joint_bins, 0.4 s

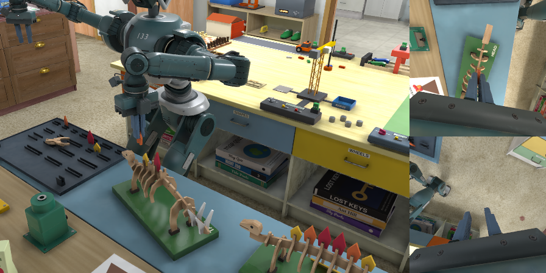R joints 125 82 -99 96 -81 115 -30, 368 -480 280, 0 1 -100, 71 -70 -1, 29. L joints 131 78 -117 99 -80 101 -72, 401 444 223, 0 -1 -100, -100 5 0, 4. Torso joints 309. Base. Camera 906 1267 745, -59 -64 -49, -75 67 3

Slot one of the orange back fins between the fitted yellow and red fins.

128 128 128 128 128 128 128 67 118 138 128 110 117 122 94 1 128 128 128 128
